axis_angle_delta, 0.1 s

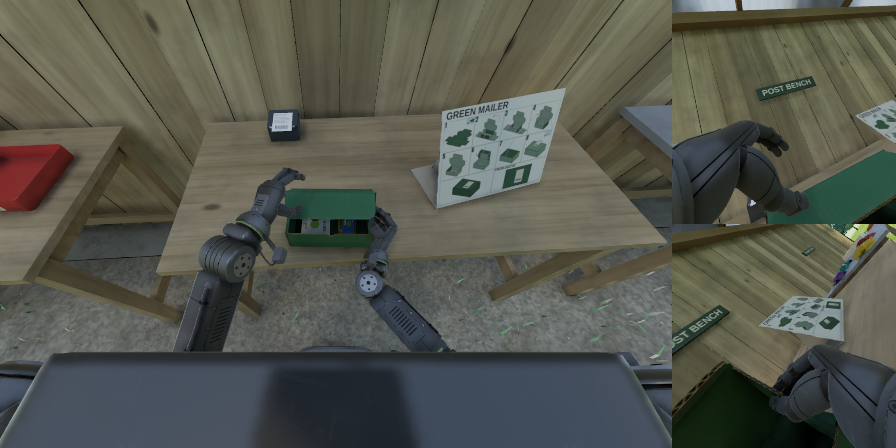R 495 -106 944, 90 40 18, 40 -91 1, 1, tips 13 29 104, 18 42 104, 3 44 104, -11 44 102, -23 42 91. L 456 82 1066, 62 -51 -60, -68 3 -73, 55, tips 13 -5 105, 20 -73 105, 5 -74 105, -8 -34 55, -18 -33 50. Base. Head 0 58. Camera 120 0 1474, 53 0 -85, 0 -100 0

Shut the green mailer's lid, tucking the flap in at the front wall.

right position: 0.0 0.0 -0.1; rotation: 0.32 0.50 0.80 0.5; gripper: 0.0; thumb: 0.1 1.0 -0.3; index: -0.1 -0.4 -0.2; middle: 0.1 -0.6 -0.3; ring: 0.1 -0.4 -0.2; little: 0.0 0.0 0.0
left position: 0.7 -7.6 0.0; rotation: 0.67 0.70 0.24 9.0; gripper: 5.6; thumb: 0.0 0.1 0.0; index: 0.0 0.0 0.0; middle: 0.0 0.0 0.0; ring: 0.0 0.0 0.0; little: 0.1 0.0 -0.1
base: 0.0 0.0 0.0
head: -0.1 0.0
